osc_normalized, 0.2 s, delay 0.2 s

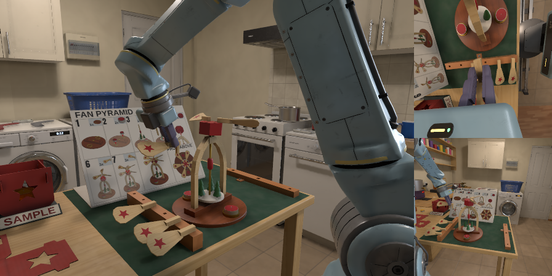R 489 51 1076, 3 -41 -91, -100 -7 0, 11. Camera -37 407 1208, 74 -65 -19, -66 -75 1

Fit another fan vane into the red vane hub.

[-0.001, -0.221, 0.165, 0.008, 0.015, 0.050, 0.81]
